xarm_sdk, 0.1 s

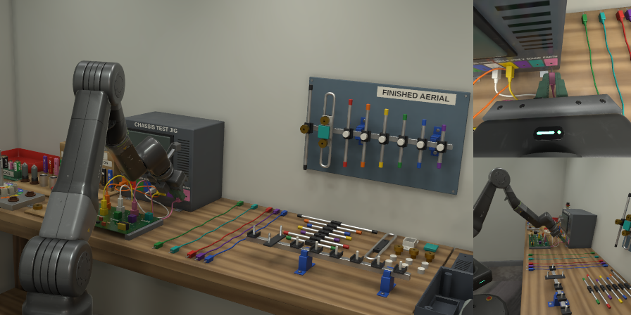R 413 574 63, 46 48 -74, 72 -70 0, 12. Base. Camera 99 -1245 644, 26 94 -24, 97 -25 4
arm.set_servo_cartesian([413.4, 573.8, 63.1, 180.0, -41.9, 45.9])
arm.set_gripper_position(90)
base.move(0.0, 0.0, 0.0)

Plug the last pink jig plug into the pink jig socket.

arm.set_servo_cartesian([415.3, 576.0, 63.7, 180.0, -41.9, 45.9])
arm.set_gripper_position(0)
